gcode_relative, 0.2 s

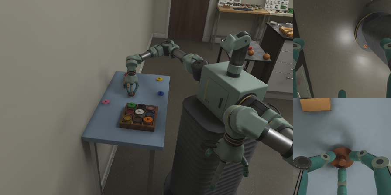R 336 -576 26, 0 0 -100, -65 76 0, 31, tips 0 -23 147, 21 11 147, -20 12 147. L 329 352 265, 0 0 -100, 0 -100 0, 142, tips 0 82 147, 71 -41 147, -71 -41 147. Base. Camera 791 695 908, -34 -75 -57, -92 39 4

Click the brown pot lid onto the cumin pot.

T1 G91 G1 X-0.1 Y0.3 Z-0.2 A0.0 B0.0 C0.0 S28.7
T1 M100 (thumb) 0.0 2.6 0.0
T1 M100 (index) -2.1 -1.0 0.0
T1 M100 (middle) 1.9 -1.0 0.0
